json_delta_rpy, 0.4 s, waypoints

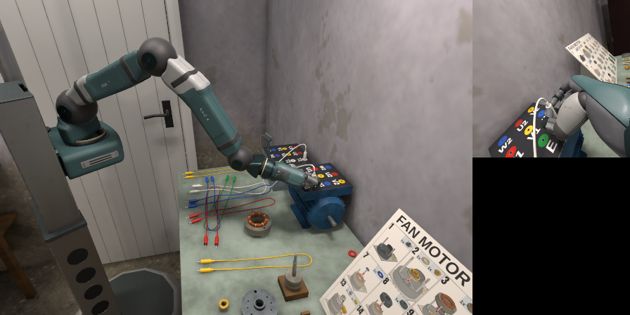R 520 -587 185, 88 -24 -40, -26 -97 3, 1, tips 18 35 107, 18 57 108, 7 45 63. Base. Camera -112 -967 657, 56 67 -49, 75 -66 -3

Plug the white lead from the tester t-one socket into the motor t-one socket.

{"arm": {"position": {"x": 1.0, "y": -1.7, "z": -9.8}, "rotation": {"roll": 0.1, "pitch": -0.1, "yaw": -0.1}, "grip": 0.00, "thumb": {"thumb_x": 3.0, "thumb_y": 22.0, "thumb_z": -14.0}, "index": {"index_x": 5.1, "index_y": -20.0, "index_z": -15.0}, "middle": {"middle_x": 0.0, "middle_y": 0.1, "middle_z": -0.6}}}
